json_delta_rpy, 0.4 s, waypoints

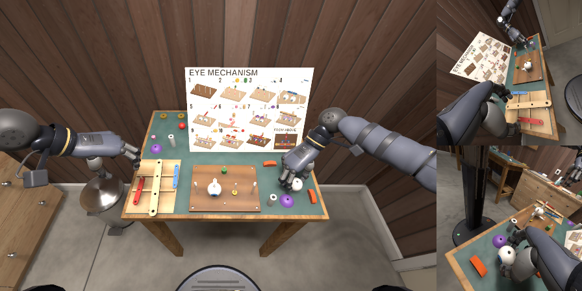R 420 -250 896, -24 -10 -97, -39 92 0, 36, tips 15 20 124, 24 72 125, 6 71 125, -9 40 62, -21 40 56. L 387 251 1033, 0 0 -100, -50 87 0, 52, tips 15 -13 125, 24 -80 125, 6 -81 126, -10 -40 66, -21 -39 60. Base. Head 0 52. Camera 126 0 1472, 61 0 -79, 0 -100 0

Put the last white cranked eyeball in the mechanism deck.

{"right": {"position": {"x": -4.9, "y": 34.9, "z": 67.0}, "rotation": {"roll": 0.0, "pitch": -0.1, "yaw": -12.9}, "grip": 0.23, "thumb": {"thumb_x": 1.3, "thumb_y": 14.2, "thumb_z": -2.8}, "index": {"index_x": -1.0, "index_y": -8.2, "index_z": -1.8}, "middle": {"middle_x": -0.2, "middle_y": -5.6, "middle_z": -1.7}, "ring": {"ring_x": 0.1, "ring_y": 0.9, "ring_z": -4.5}, "little": {"little_x": -0.3, "little_y": 0.8, "little_z": -3.2}}, "left": {"position": {"x": -0.4, "y": -0.1, "z": 0.1}, "thumb": {"thumb_x": 0.0, "thumb_y": -0.7, "thumb_z": 0.0}, "index": {"index_x": 0.0, "index_y": -0.2, "index_z": 0.0}, "ring": {"ring_x": 0.0, "ring_y": 0.0, "ring_z": -0.1}, "little": {"little_x": 0.2, "little_y": 0.1, "little_z": 0.1}}, "head": {"pan": -0.1, "tilt": -0.1}}
